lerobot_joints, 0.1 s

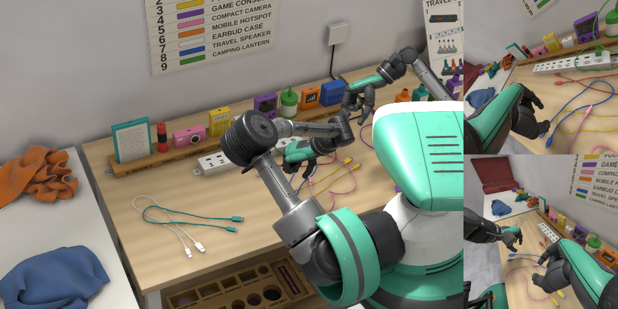R joints 65 39 -27 90 98 -94 10, 507 -136 220, -47 41 -78, 72 69 -7, 10, tips 15 29 124, 15 65 125, 6 43 74, -10 40 66, -21 39 59. L joints 131 16 -119 110 83 -85 131, 480 44 116, 0 -1 -100, -75 -66 0, 15, tips 15 -26 124, 16 -67 126, 6 -44 74, -10 -40 66, -21 -39 60. Torso joints 200. Base. Camera -589 734 1324, 67 -31 -67, -41 -91 1
{"right_j1.pos": 64.9, "right_j2.pos": 39.1, "right_j3.pos": -27.0, "right_j4.pos": 90.4, "right_j5.pos": 97.7, "right_j6.pos": -94.1, "right_j7.pos": 10.3, "right_grip.pos": 11, "right_thumb_x.pos": 15.0, "right_thumb_y.pos": 28.9, "right_thumb_z.pos": 124.1, "right_index_x.pos": 15.1, "right_index_y.pos": 64.7, "right_index_z.pos": 125.1, "right_middle_x.pos": 6.4, "right_middle_y.pos": 43.5, "right_middle_z.pos": 74.0, "right_ring_x.pos": -9.9, "right_ring_y.pos": 40.2, "right_ring_z.pos": 66.2, "right_little_x.pos": -21.1, "right_little_y.pos": 39.5, "right_little_z.pos": 59.4, "left_j1.pos": 130.9, "left_j2.pos": 16.1, "left_j3.pos": -119.4, "left_j4.pos": 110.2, "left_j5.pos": 82.8, "left_j6.pos": -85.4, "left_j7.pos": 130.7, "left_grip.pos": 15, "left_thumb_x.pos": 15.2, "left_thumb_y.pos": -25.9, "left_thumb_z.pos": 124.5, "left_index_x.pos": 15.5, "left_index_y.pos": -67.4, "left_index_z.pos": 125.9, "left_middle_x.pos": 6.3, "left_middle_y.pos": -43.7, "left_middle_z.pos": 74.3, "left_ring_x.pos": -10.1, "left_ring_y.pos": -40.1, "left_ring_z.pos": 66.3, "left_little_x.pos": -21.2, "left_little_y.pos": -38.9, "left_little_z.pos": 59.8, "t1.pos": 200.2, "forward.pos": 0.0, "left.pos": 0.0, "turn_left.pos": 0.0}

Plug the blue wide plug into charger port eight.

{"right_j1.pos": 65.1, "right_j2.pos": 36.0, "right_j3.pos": -26.3, "right_j4.pos": 86.5, "right_j5.pos": 102.8, "right_j6.pos": -96.7, "right_j7.pos": 7.1, "right_grip.pos": 11, "right_thumb_x.pos": 14.8, "right_thumb_y.pos": 28.3, "right_thumb_z.pos": 124.2, "right_index_x.pos": 14.8, "right_index_y.pos": 65.7, "right_index_z.pos": 125.2, "right_middle_x.pos": 6.9, "right_middle_y.pos": 43.5, "right_middle_z.pos": 74.1, "right_ring_x.pos": -9.9, "right_ring_y.pos": 40.2, "right_ring_z.pos": 66.5, "right_little_x.pos": -21.5, "right_little_y.pos": 39.6, "right_little_z.pos": 58.9, "left_j1.pos": 130.2, "left_j2.pos": 16.3, "left_j3.pos": -121.9, "left_j4.pos": 112.8, "left_j5.pos": 86.7, "left_j6.pos": -88.9, "left_j7.pos": 143.1, "left_grip.pos": 15, "left_thumb_x.pos": 15.1, "left_thumb_y.pos": -26.2, "left_thumb_z.pos": 124.5, "left_index_x.pos": 15.2, "left_index_y.pos": -66.4, "left_index_z.pos": 125.3, "left_middle_x.pos": 6.3, "left_middle_y.pos": -43.6, "left_middle_z.pos": 74.0, "left_ring_x.pos": -10.3, "left_ring_y.pos": -40.2, "left_ring_z.pos": 65.8, "left_little_x.pos": -20.9, "left_little_y.pos": -38.8, "left_little_z.pos": 59.8, "t1.pos": 199.7, "forward.pos": 0.1, "left.pos": -0.2, "turn_left.pos": 0.0}
